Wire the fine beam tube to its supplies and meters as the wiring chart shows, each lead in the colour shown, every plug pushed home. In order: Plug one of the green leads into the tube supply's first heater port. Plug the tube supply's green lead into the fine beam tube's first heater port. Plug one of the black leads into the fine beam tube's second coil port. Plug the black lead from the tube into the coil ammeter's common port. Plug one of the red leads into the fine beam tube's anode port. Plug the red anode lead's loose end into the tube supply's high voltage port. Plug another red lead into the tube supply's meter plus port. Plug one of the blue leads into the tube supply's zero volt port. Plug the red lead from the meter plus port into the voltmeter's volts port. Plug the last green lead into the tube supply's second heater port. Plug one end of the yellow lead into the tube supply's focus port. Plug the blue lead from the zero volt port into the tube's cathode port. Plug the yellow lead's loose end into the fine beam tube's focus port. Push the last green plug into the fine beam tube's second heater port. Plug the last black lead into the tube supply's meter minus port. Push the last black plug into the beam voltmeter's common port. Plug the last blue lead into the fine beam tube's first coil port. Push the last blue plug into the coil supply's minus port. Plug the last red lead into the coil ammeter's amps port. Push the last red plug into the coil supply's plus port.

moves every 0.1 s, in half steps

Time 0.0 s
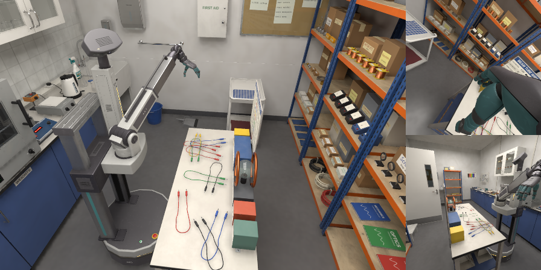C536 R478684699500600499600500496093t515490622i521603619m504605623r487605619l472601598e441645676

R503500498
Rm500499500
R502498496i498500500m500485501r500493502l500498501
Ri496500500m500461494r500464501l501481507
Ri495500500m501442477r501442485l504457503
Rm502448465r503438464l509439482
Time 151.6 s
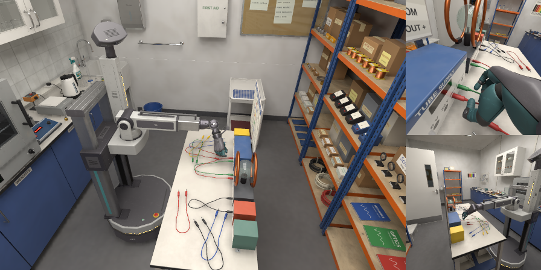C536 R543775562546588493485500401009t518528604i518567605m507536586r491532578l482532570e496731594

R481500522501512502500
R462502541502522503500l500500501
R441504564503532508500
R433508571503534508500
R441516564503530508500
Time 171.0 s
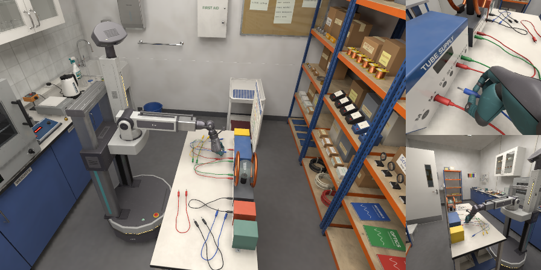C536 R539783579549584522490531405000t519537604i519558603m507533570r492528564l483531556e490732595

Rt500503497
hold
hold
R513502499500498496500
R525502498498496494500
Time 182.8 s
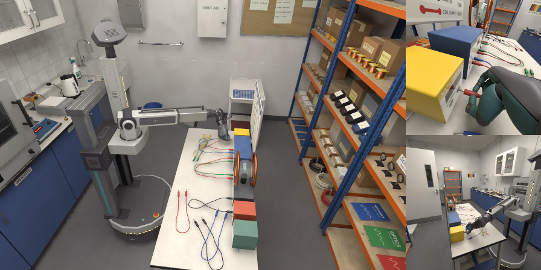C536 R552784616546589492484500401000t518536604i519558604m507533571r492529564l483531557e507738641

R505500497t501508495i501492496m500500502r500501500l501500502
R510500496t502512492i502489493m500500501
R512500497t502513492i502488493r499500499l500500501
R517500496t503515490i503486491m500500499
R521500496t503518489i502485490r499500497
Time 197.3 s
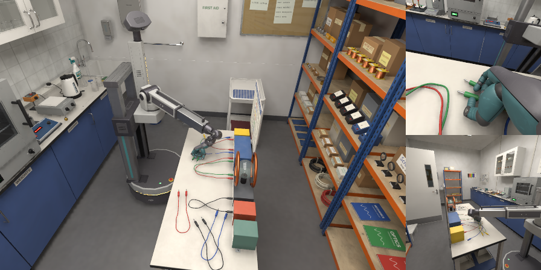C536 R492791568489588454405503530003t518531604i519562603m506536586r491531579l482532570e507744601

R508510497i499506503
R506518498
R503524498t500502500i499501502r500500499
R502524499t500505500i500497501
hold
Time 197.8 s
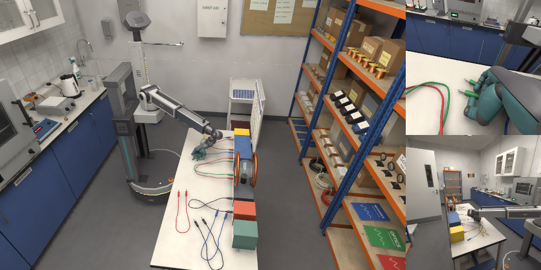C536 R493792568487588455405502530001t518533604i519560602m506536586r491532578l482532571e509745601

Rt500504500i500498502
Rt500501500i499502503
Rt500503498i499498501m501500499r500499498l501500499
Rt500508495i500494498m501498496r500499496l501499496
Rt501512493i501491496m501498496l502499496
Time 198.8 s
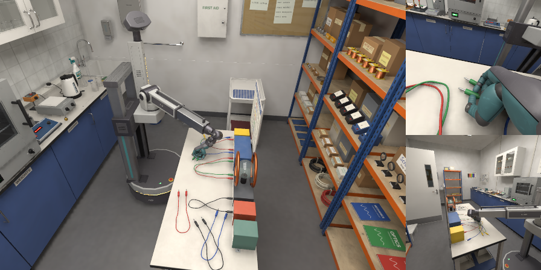C536 R493792568488589455404502529000t519537604i520556601m506535581r492530573l483531562e508745601

R502518496
R502506496t500510494i501493497m501499496r500499496l500500497
R505496497498496497500t500509495i501493498m501499496r500499496
R514492496496478498500t500508495i501494497m500499496r500499496
R524494497497458499500t500507496m500499496r500500496l500501499
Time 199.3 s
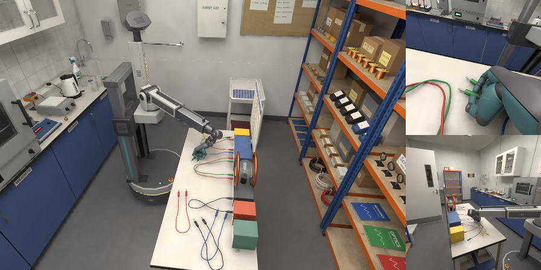C536 R495791567492588454403503522000t518537605i519557603m507534576r491529568l483530558e508744603

R531496497500446500500i501494497m500499496r500500496l500501499
R536498496499440498500m500499496r500500496
R538498497499438498500m500499496r500500496
R537498495498438501500
R536500496497442499500
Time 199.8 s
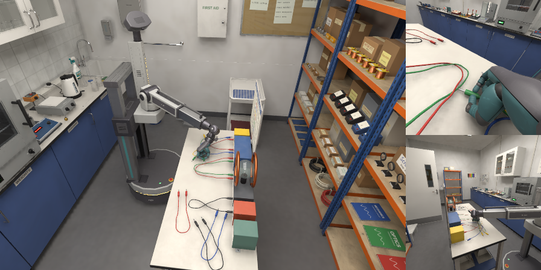C536 R505790566517589457405503468000t518537605i519557603m507532570r492529565l483531556e502743614

R534502497499450498500
R527504497500464500500
R519504497500476500500
R511502498499486498500t500506497i501495498
Rt500504498i500497499m500500501r500501499l501500502
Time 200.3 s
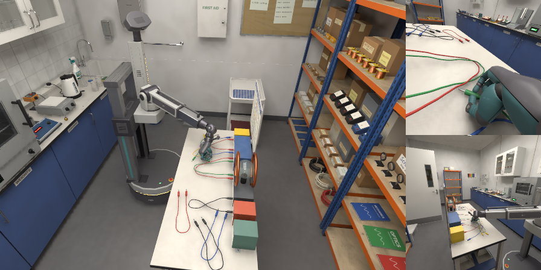C536 R511791565530588464419503441000t518537605i519557603m507532570r492529564l483531556e498744617

Rt500503498m500501504r500501501l501500504
Rm500501505r500501502l501500505
Rm500501505r500500503l500500505
Rm500501504l500500504
R503502501t500502499i500498499m500500501l500500502
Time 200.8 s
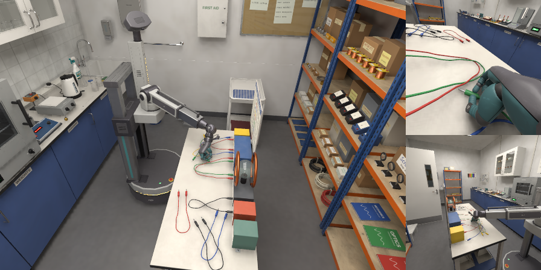C536 R511791565530588464419503441000t517537605i519557604m507533576r492529569l483531561e497744617

Rt500501500i500499500m500500498r500500498l500500499
Rt500499500i500501500r500500498l500500498
hold
Rt500499499i500502500l501500499
Rt500498500
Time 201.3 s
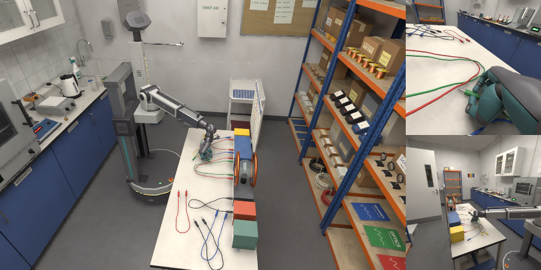C536 R511791565530588464419504441000t518536605i519558604m507533574r492529568l483531559e497744617

Rt500495500i499505501
Rt500494501i498508502m500500505r500500503l500500504
Rt500496500i499506501m500501506r500500505l500500506
Rt500499499m500501504r500500506l500499506
Rm499501503r500500505l499501507
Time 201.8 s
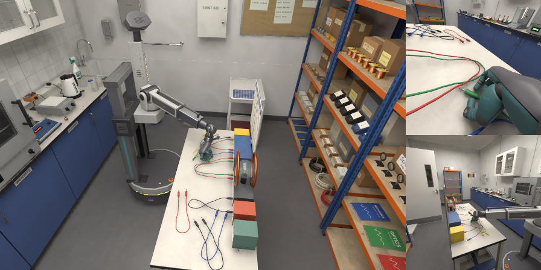C536 R511791565530588464419504441005t518530605i518565605m507534578r492529571l483531563e497744617

R500502500i500499500m499501503r499501503
R500504500r499501503
R501504502m500501503l500501502
R503508501m500501503r500501502l500501502
R503516501m500501503
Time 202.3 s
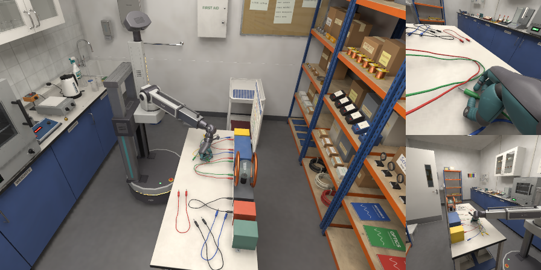C536 R511792565530588464419503441005t518530604i518564604m506535583r491530577l482532569e497744617

R503520501m500501503l500501502
Rt500503500i500499501m500501503
Rt499504501i500497502
Rt499504501l501500501
Rt499504501i500498502
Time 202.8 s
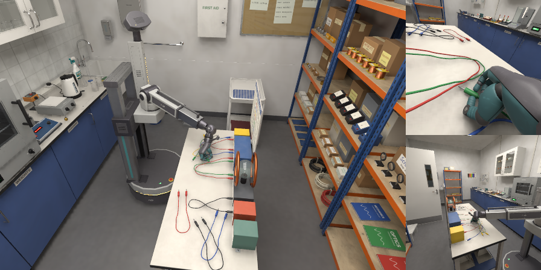C536 R511793566530588464420503441001t519532603i519560602m506536586r491531578l481533570e497745618

Ri500497501
Rt498501501i499501502
Rt498504499i500497499m500499498r500500498l501500499
Rt499509497i501493497m500498496r500499496l501499496
Rt500511496i502490496m500498496l502499496
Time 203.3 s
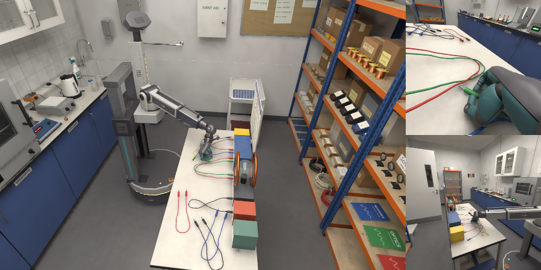C536 R511793566530588464420503441000t520536602i519558602m506535585r491531577l482532569e497745618

Rt499510496m500498496r500499496l502499496
Ri501490496m500498496r500499496l502499496
Rt499510496i500490495m500499496r500499496l501499496
Rt499510495m500499496r500499496l501499496
R500510500m500499496r500499496l501499496
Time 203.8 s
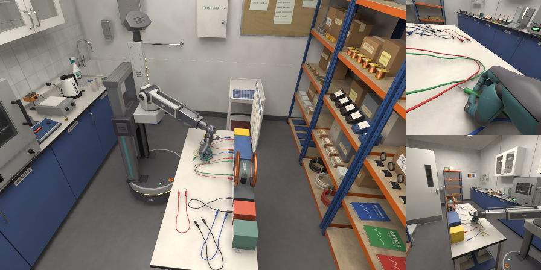C536 R511793566530588464420504441000t520537603i519557602m506533579r492530573l484530563e497745618

R495500508m500499496r500499496
R490480511500494500500t499509495i502491495m500499496r500499496l500500498
R494450506500478500500m500499496r500499496
R507438493503464498500t500506496i501493496m500500496r500499496l500501499
R530454469509454492500t500505497i499494497r500500496l500501499
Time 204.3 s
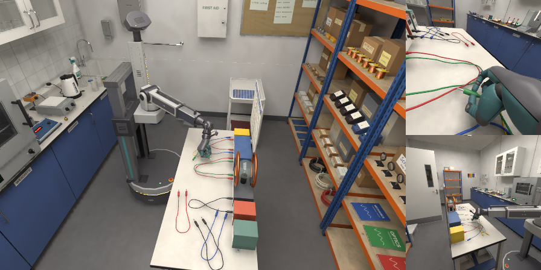C536 R511784567536588470430505429000t518537604i521558603m507531573r492528568l484530558e491737619

R549472450514448489500t501506496i499493496l500501499
R555482438517446489500t501507496m500501498
R559488436519446488500t501508495i501491495r500500497
R561488435520446490500t501509494i502490494
R556496443519452493500r500501497
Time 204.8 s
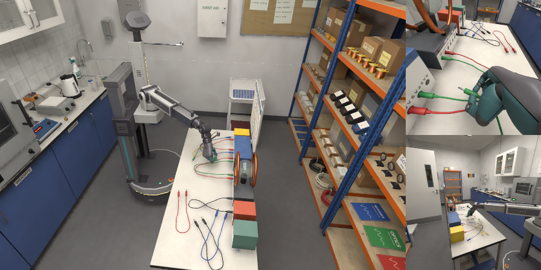C536 R526779552550586507473524407000t519537604i519558603m507533570r492528565l483531557e489729594

R550514459514464496500
R543526475508478497500
R533526488
R523518495
R512508500t500506496i501493496
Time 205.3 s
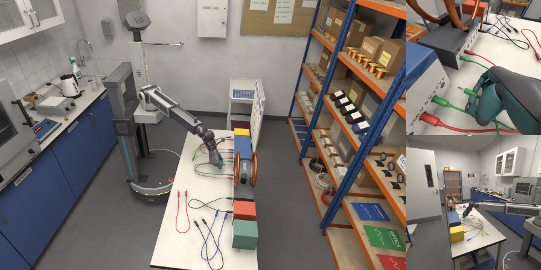C536 R536783546549584523490531405000t519537604i519558603m507533570r492529564l483531556e495732581

Rt500503498i501496498
Rm500500501
Rr500500499
Ri501495497l501500502
hold
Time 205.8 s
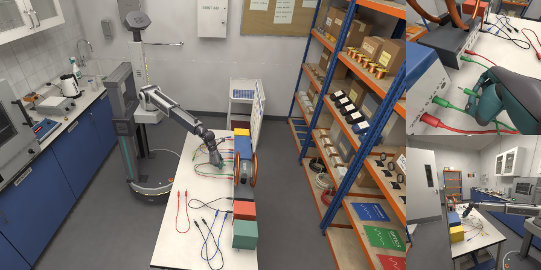C536 R536784546549584522490531405000t519536604i519558604m507533570r492529564l483531556e495733581

hold
hold
hold
hold
R501500502
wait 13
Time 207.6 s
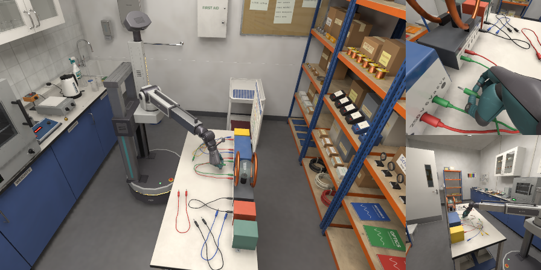C536 R536784546549584522490531405000t519536604i519558604m507533570r492529564l483531557e495733581

hold
hold
R514500503501494497500
R525500503500490496500
R530500502500488496500
R529498505500490496500
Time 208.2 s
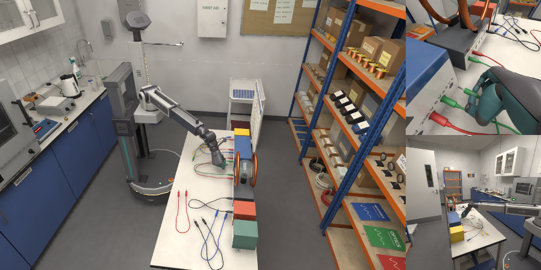C536 R541784547550583526498531405000t519536604i519558604m507533570r492529564l483531557e497733580

R525498503500494496500
R520500501
R516500499
R512500500
hold
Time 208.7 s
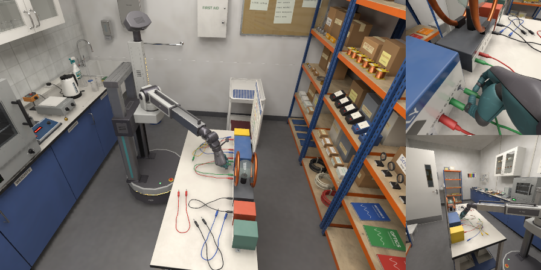C536 R545784547551582527500531405000t519536604i519558604m507533570r492529564l483531557e500734579

R503500501
hold
hold
hold
hold
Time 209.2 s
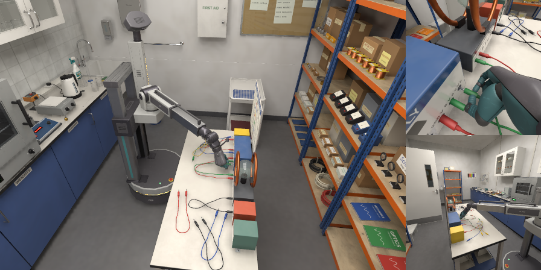C536 R546784547551582527500531405000t519536604i519558604m507533570r492529564l483531557e501734579

hold
R504498500t501505497i501494497m500500502r499501499
R507498500t502509495i502491494r499501500l500500502
R513500501t502511493i502488492m500500501r499500499
R517500501t502514492i502486491m500500499l501500501
R521500499t502517489i502486490r500500498l501500500
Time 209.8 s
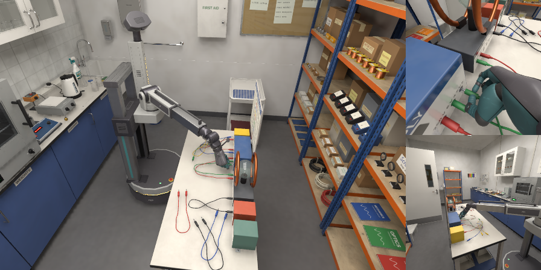C536 R547783547551582527500531405000t519536604i521556602m507532572r492529565l483531558e502734579

R522502500t503519487i502484488
R522502500t504522484i503483487m500500499r500500498
R526504500t505524481i505481485
Rt505525480i505480484
R517504501t504524481i505480483
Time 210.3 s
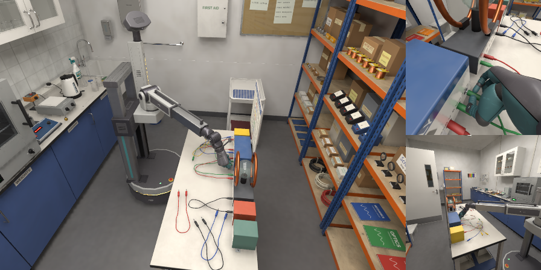C536 R550783546551582527500531405000t517537605i519556602m507532570r492529565l483531557e505734578

hold
hold
R507504503t502513492i503489493r500500499
R501504502t501500500i500499500r500500501l500500501
R501504502t500499500i500501500r499500500l499500500
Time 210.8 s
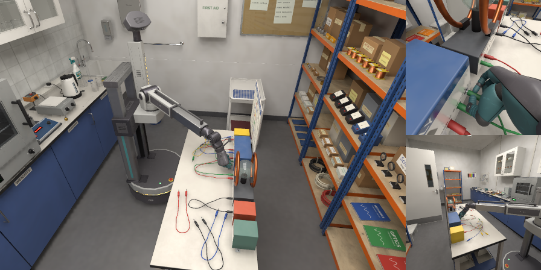C536 R550783546551582526500531405000t517537605i519556603m507532570r492529565l483531557e505734578

R501506502t500498500r500500499l501500500
R501506502i500501500r500500499l501500500
R499504503499502503500t500498500i500502501l501500500
R488504503500506504500t500495501i499506502m500500501r500500501l500500501
R479502504500510504500t499493501i498508502m500502505r500500503l500500502
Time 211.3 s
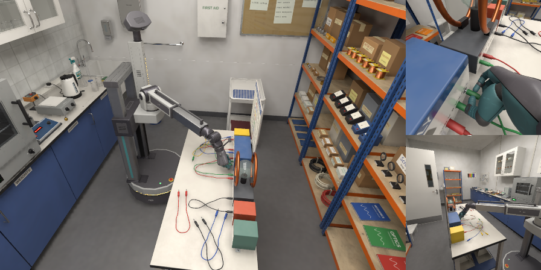C536 R549784546550583525498531405000t518534605i519560603m507532570r492529565l483531557e504734579

R476500503500510504500t499493501i498507502m500502507r499501509l500500508
R479500504500510504500t499495499i499503501m500500509l500500508
R488500503t500501499i500500501m500502509r499501506l500501509
R497500502t500503499m500502506r500502504
R500500500i500499500m500503505r500501503l500502505
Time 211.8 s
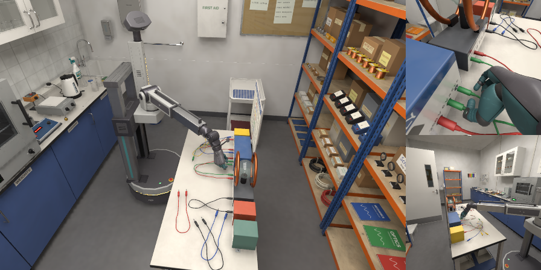C536 R544784547550584522490531405007t517528604i518565605m507534581r491530574l482531566e502733581

Rt500502499i500497499m500501505r500501503l500501504
Rt501504500i501495499
Ri501495499
Rt500503500i501495499
Rt500503500i501495499
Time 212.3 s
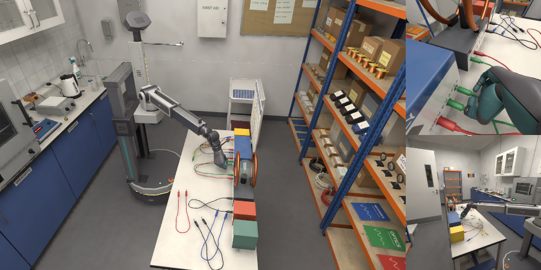C536 R544784547550584523491531405000t518534604i519560604m507536587r491531579l482532570e502733581

hold
Rt500503500i500496499
Rt500503500i500496499
Rt500503500
Rt500501498i500498498r500500499
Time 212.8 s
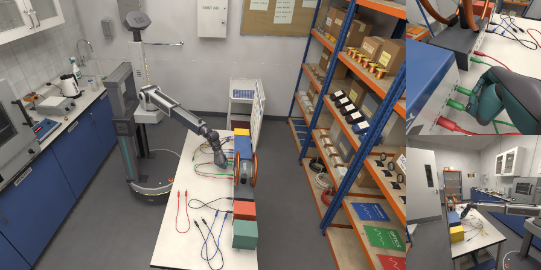C536 R544784547550584522491531405000t517537605i519555603m507536587r491531579l482532570e502733581

Rt501509494i502492494m500499497r500499496l501500498
Rt502514490i503487490m500498496l501499496
R503500501t502516490i503486490m500498496r500499496l502499496
R507500500m500498496r500499496l502499496
R512500500m500498496r500499496l501500496
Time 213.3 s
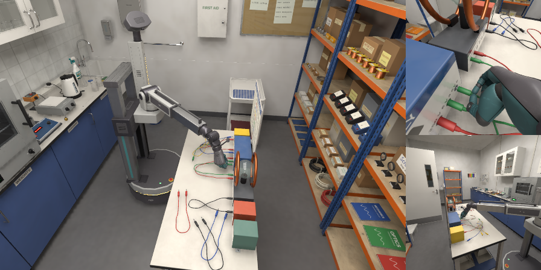C536 R544784547550584522490531405000t517539604i520553602m507533582r492530574l484531565e502733581

R517502501m500498496r500499496l501499496
R522502500t503516490i503486490m500499496r500499496l501499496
R524502501m500499496r500499496l501500496
R525502503m500499496r500499496
Rm500499496r500499496
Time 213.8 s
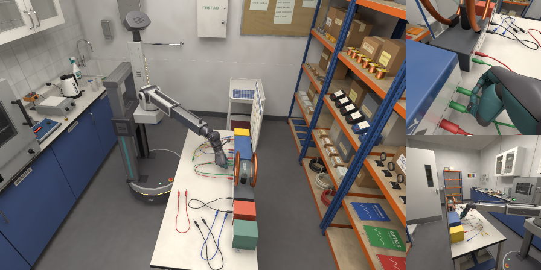C536 R545784546550584522490531405000t516539604i520553602m507532577r492529569l484530559e504733580

Rm500500496r500499496l500500498
hold
hold
R509502503t503514491i502489492r500500499l500501501
R500502504t502505496i500498498m500502505r500500503l500500504
R498502504t501494500i498510502m500502507r499502508l500501508
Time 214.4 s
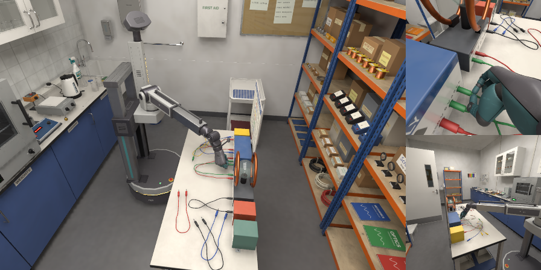C536 R545784547550584522490531405000t517539604i520553602m507533575r492528568l483530559e503733581

R498498504t500491501i497514504m499504513l499502512
R492482503497500502500t500489502i497516504m499503509r500501505l499502510
R485464502490500504500t501492502i499509502m499502507r500501503
R474462505473500503500t501497499i500502500r500501502
R467470504457500504500
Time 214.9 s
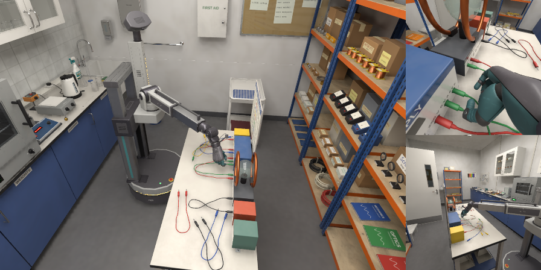C536 R540778547548587510490517402010t518528605i518568605m506536587r492531577l482532569e500729586

R473478506462500503500r500501501l500500502
R484486505473500503500
R492496503
R498500501
hold
hold
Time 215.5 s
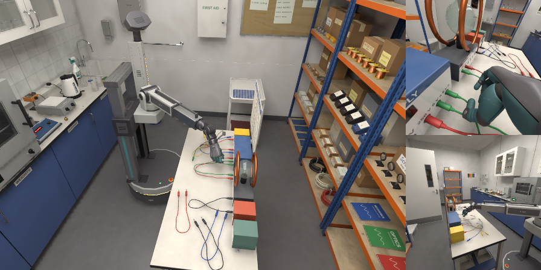C536 R537775547547588496490501401009t518528604i518568605m506536587r492531578l482532571e496731594

R496500517498490501500
R492500536498476501500
R486500559499460503500
R479500578499448503500
R476500589501442502500
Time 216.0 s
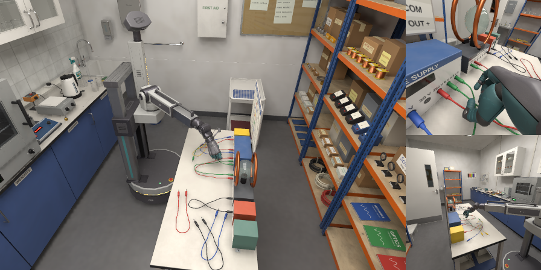C536 R533775559545589507517499402009t518528604i518568605m506536587r492531578l482532571e486731600

R477500591501438502500
R477500591499436503500
R478500592499436503500
R478500592501438502500
R478500592501438502500
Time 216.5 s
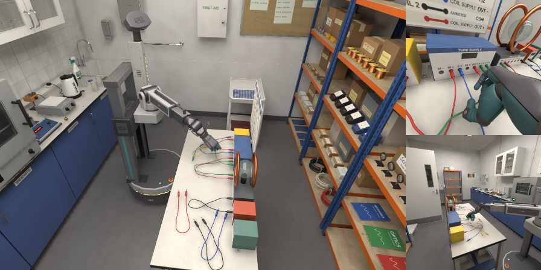C536 R526775585532590529569500427009t518528604i518568605m506536587r492531578l482532571e473730607

R478500592499436503500
R479500594499436503500
R479502594501438502500
R479506594501442502500
R479516589501456502500
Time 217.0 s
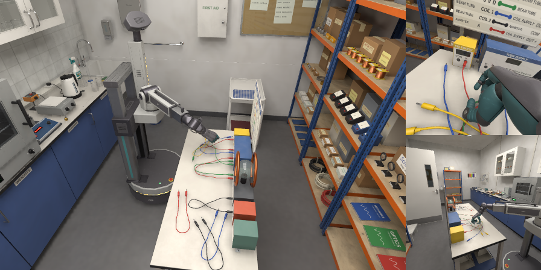C536 R519776611510591539597500476009t518528604i518568605m506536587r492531578l482532571e470730613

R481524578501472502500
R486524556
R493518538
R497510518500498500500
R500502504500498500500
